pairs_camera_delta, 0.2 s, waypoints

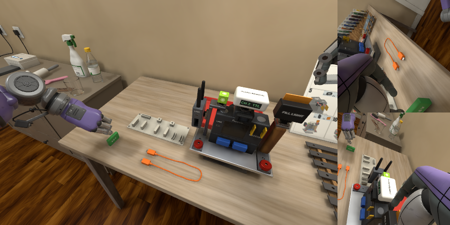R 279 -47 226, 0 76 65, -64 -50 58, 22, tips 15 21 124, 15 72 125, 6 43 74, -10 40 66. L -219 60 486, 22 38 90, -90 -28 33, 14, tips 15 -27 124, 16 -67 126, 6 -44 74, -10 -40 66. Base. Head 0 40. Camera 439, 0 -77 -64

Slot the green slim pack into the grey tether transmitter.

R: position x=+0 y=+0 z=+0 grip=+1 thumb thumb_x=+0 thumb_y=+0 thumb_z=+0 index index_x=+0 index_y=+0 index_z=+0 middle middle_x=+0 middle_y=+0 middle_z=+0 ring ring_x=+0 ring_y=+0 ring_z=+0 | L: position x=+0 y=+7 z=+6 rotation rx=+0.1 ry=-0.1 rz=-0.1 thumb thumb_x=+0 thumb_y=+0 thumb_z=+1 index index_x=+0 index_y=+0 index_z=+0 middle middle_x=+0 middle_y=+0 middle_z=+0 ring ring_x=+0 ring_y=+0 ring_z=+0 | base forward=+0 left=+0 turn_left=+0.0
